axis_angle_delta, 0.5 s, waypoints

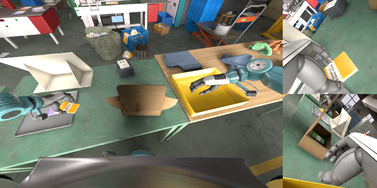R 439 -302 969, 4 26 -97, 17 95 26, 35, tips 15 22 124, 21 72 125, 4 72 125. L 377 402 917, 2 1 -100, -98 17 -2, 50, tips 14 -14 124, 21 -78 126, 4 -79 126. Base. Head 0 54. Camera 132 0 1378, 58 0 -81, 0 -100 0

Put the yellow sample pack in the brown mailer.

right position: 0.0 0.0 0.0; gripper: 3.5; thumb: 0.0 0.0 0.1; index: 0.0 0.0 0.1; middle: 0.0 0.0 0.0
left position: 2.6 -6.9 0.4; rotation: -0.01 0.00 -1.00 21.5; gripper: 3.5; thumb: 0.2 -2.2 -0.4; index: 0.0 1.5 -0.3; middle: 0.0 0.8 -0.2
head: -0.1 -0.1
